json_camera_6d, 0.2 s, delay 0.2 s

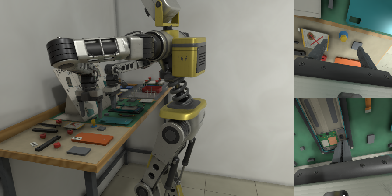R -190 46 1292, 2 96 27, -30 26 -92, 3. L -258 77 1054, 3 96 26, 95 5 -30, 80. Base. Camera 410, -3 -96 -27
{"right": {"position": [-0.190, 0.046, 1.292], "rotation": [0.954, 0.060, -0.293, -0.298, 0.260, -0.918], "gripper": 0.003}, "left": {"position": [-0.258, 0.077, 1.054], "rotation": [0.297, -0.262, 0.918, 0.954, 0.048, -0.295], "gripper": 0.080}, "base": [0.000, 0.000, 0.000]}

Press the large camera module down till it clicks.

{"right": {"position": [-0.184, 0.032, 1.292], "rotation": [0.954, 0.053, -0.294, -0.298, 0.255, -0.920], "gripper": 0.022}, "left": {"position": [-0.259, 0.077, 1.055], "rotation": [0.297, -0.262, 0.918, 0.954, 0.047, -0.296], "gripper": 0.080}, "base": [0.000, 0.000, 0.000]}
